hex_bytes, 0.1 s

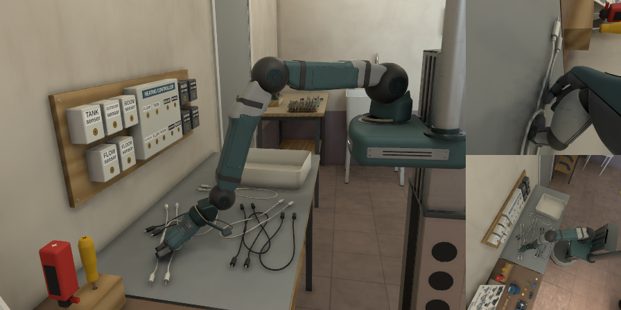R -227 565 954, -56 72 41, -59 0 -81, 12, tips 17 28 106, 18 66 107, 6 44 74. Base. Camera 566, -2 28 96, 100 5 0

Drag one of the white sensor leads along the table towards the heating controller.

800800800800800800E3D80080080080C7EE801800800800800800800
